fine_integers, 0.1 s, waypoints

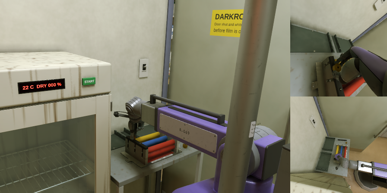R 707 30 111, 0 0 -100, 84 -54 0, 19, tips 15 29 121, 24 62 122, 6 63 122, -8 30 73, -16 31 63. Base. Camera -357 568 652, 84 -47 -26, -48 -88 5
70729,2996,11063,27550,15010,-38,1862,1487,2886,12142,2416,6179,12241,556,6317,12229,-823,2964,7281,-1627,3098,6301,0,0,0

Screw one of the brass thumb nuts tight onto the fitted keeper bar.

70703,2972,11086,29641,10303,-51,383,1902,5744,10884,2133,4706,11793,545,4795,11544,-810,2800,6668,-1613,3046,5926,-19,8,0
